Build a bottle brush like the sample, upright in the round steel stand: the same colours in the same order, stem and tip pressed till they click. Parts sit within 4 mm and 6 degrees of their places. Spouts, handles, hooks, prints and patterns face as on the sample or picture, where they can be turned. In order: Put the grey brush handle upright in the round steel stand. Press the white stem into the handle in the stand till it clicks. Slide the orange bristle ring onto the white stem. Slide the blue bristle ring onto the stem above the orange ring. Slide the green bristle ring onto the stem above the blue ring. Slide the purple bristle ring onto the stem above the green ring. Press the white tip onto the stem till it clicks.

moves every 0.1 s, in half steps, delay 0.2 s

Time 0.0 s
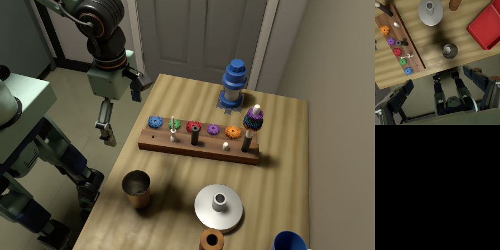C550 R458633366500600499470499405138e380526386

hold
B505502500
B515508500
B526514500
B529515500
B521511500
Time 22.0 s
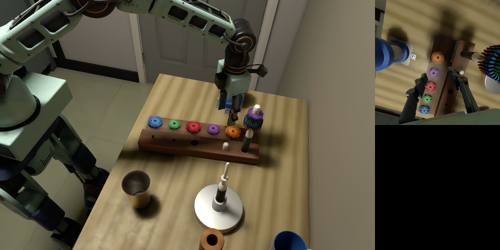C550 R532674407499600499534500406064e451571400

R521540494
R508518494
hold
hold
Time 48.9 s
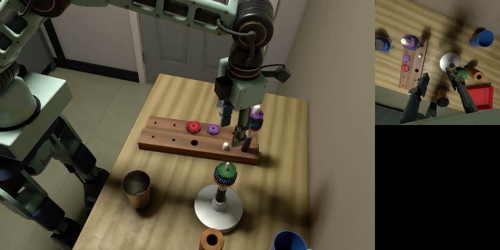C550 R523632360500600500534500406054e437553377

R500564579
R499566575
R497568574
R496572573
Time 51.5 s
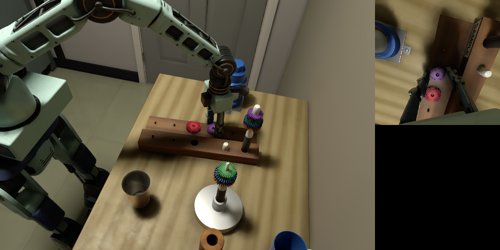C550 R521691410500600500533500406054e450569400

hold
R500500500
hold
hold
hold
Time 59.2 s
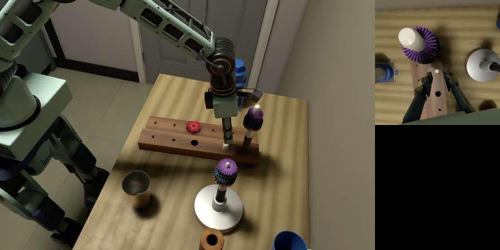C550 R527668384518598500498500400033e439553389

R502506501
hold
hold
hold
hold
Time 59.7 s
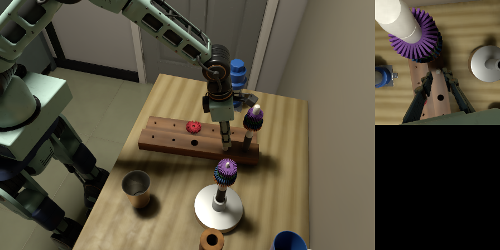C550 R527672385520598499495500400033e440555391

hold
R498516499501500498500
R500534497
R500540497
R500536500
R499522502
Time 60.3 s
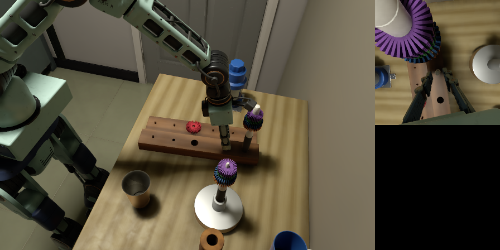C550 R527678384520598499495500400033e442557390

hold
hold
R502500501500500500475
hold
R500500500
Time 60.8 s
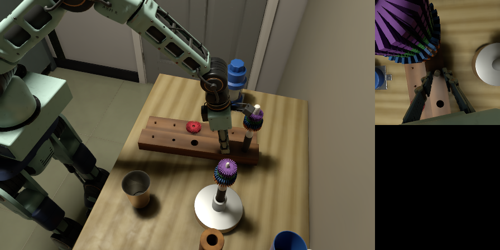C550 R527681384520598499495500400033e443558390

hold
hold
hold
hold
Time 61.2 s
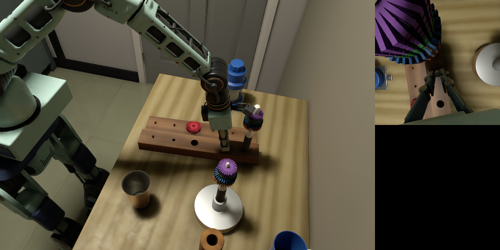C550 R527681385520598499495500400017e443558390

hold
R500484500
R500464497
R497438482
R496420465
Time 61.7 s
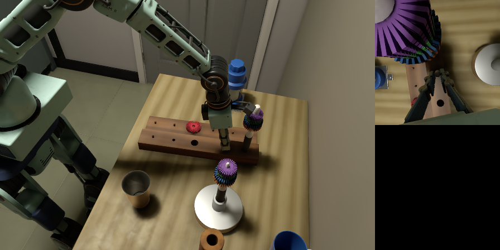C550 R527678384520598499495500400017e443558390

R492410454
R492410445
R493412441
R491414437
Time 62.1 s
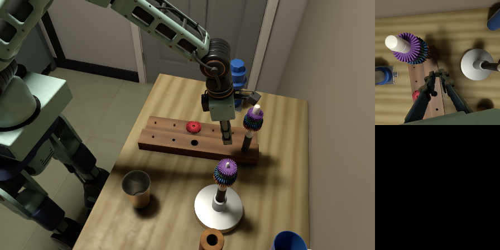C550 R526661377521598499495500400017e436550387

R489418433
R489420430
R487424426
R487430423
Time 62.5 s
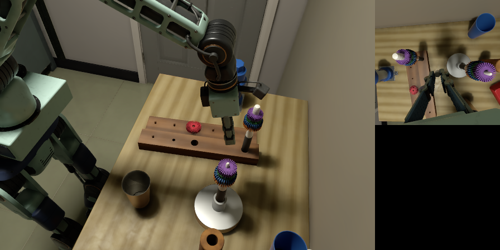C550 R523642362520598499495500400017e429544382

R487436420
R487444423
R488462440
R493480459
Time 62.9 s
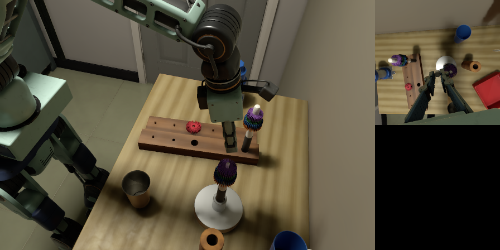C550 R520625343520598499495501400017e425542374

R497492482
R500498494
R500500500
hold
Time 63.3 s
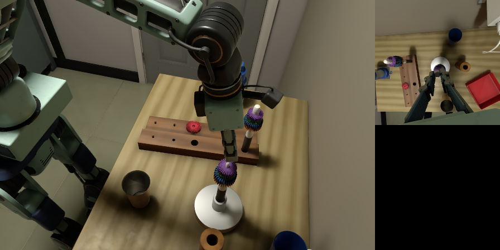C550 R519622337520598499495500400017e424543372

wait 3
R497510497
R495520496
R495524496
R498522499
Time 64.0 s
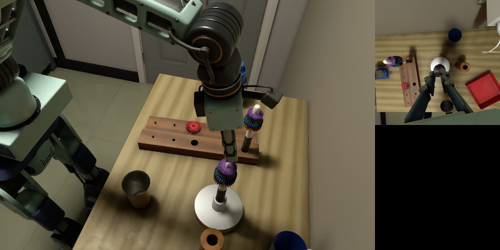C550 R518624337520598499495500400017e424543372

R499522502
R502522501
R502522501
R499524502
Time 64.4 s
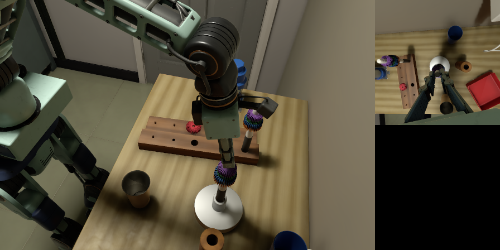C550 R518629337520598499495500400017e425543371

R500528500
R501528498
hold
R499526502
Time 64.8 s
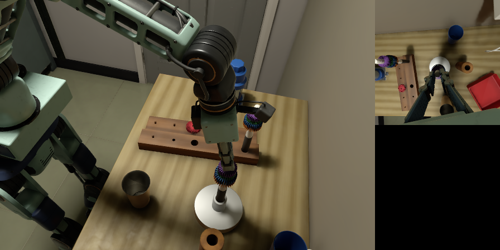C550 R518631337521598499495500400017e425543371

hold
hold
hold
R500512500
R500500500
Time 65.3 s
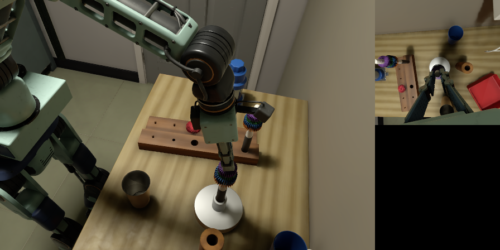C550 R518631337522598499495500400017e425543371

R500494500
R499488502
R500488500
hold
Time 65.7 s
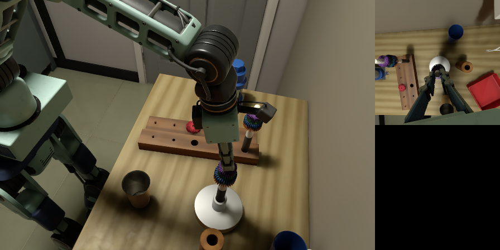C550 R518630337520598499495500400017e425543371

hold
hold
hold
R499502502
R500506500
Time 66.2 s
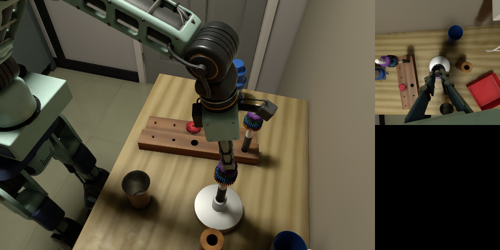C550 R518629337520598499495500400017e425543371

R500508500
R500508500
hold
R500502500500498500516
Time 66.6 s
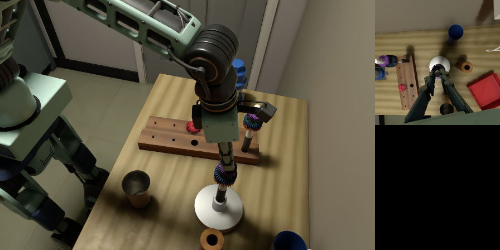C550 R518631337520598499495500400017e425543371

R500502500
hold
hold
R500498500
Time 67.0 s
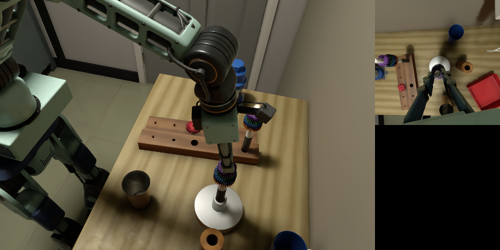C550 R518631337520598499496500400030e425543371

R500488500
R499474502500500500540
R489452504500500500540
R477434509500500500540
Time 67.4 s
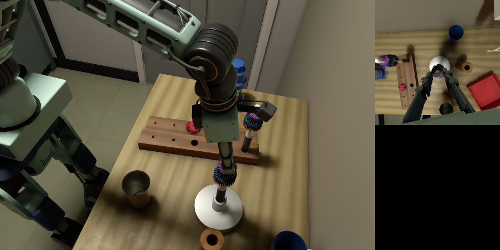C550 R518629337520598499496500400033e425543371

R456434515500500500535
R438446523
R430460527
R431472525
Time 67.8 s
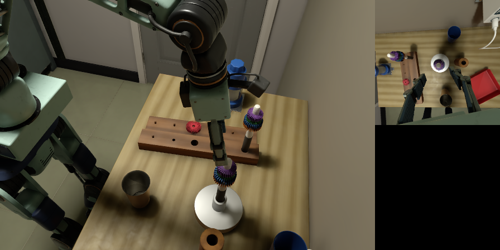C550 R511616339520598499496500400079e418538373

R448486518
R468494512
R488498505
hold
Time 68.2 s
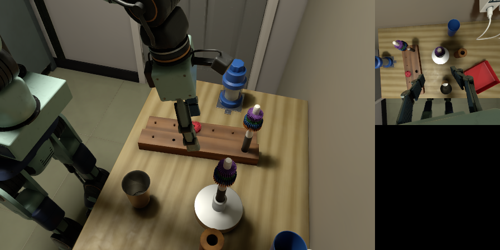C550 R497611344521598499496500400080e403530379

hold
R500502500
hold
hold
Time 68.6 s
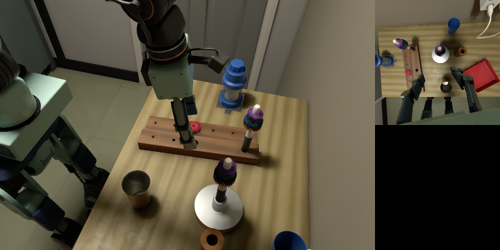C550 R497610345520598499496500400080e403530379

hold
hold
hold
hold
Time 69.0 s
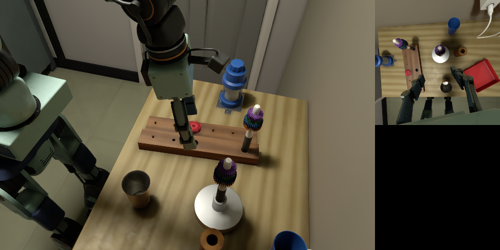C550 R497611345520598499496500400080e403530379

hold
hold
hold
hold
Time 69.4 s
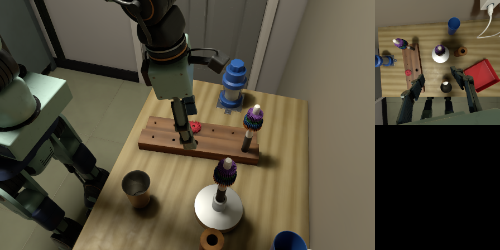C550 R497611345520598499496500400080e403530379

done
